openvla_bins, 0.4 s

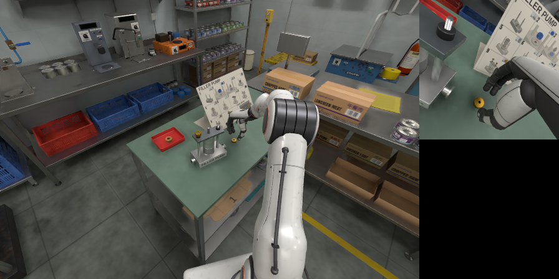R 147 -31 1044, -2 73 68, -53 -59 61, 44, tips 21 34 176, 33 99 178, 9 100 178, -14 57 94, -31 55 85. Base. Head -13 42. Camera 744, 0 -74 -67

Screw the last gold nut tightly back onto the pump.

124 140 142 128 128 128 83 128 128 128 128 128 128 128 128 128 128 128 128 128 128 128 128 128 128 128 128
